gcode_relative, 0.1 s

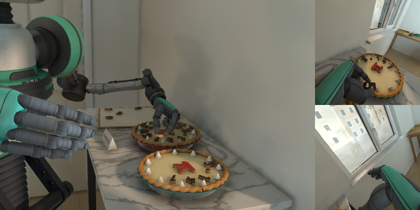R 420 -284 327, 35 85 -39, 93 -35 7, 96, tips 15 -12 123, 21 106 124, 4 106 125, -13 107 122, -28 104 102. L 374 287 108, 0 -74 -68, -100 -1 1, 7, tips 15 -31 124, 16 -60 126, 7 -45 64, -10 -43 57, -22 -41 52. Base. Camera 704 -653 473, -34 90 -27, 93 36 3

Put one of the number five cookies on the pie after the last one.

T2 G91 G1 X7.9 Y-26.8 Z-0.9 A1.2 B0.0 C-3.3 S0.0
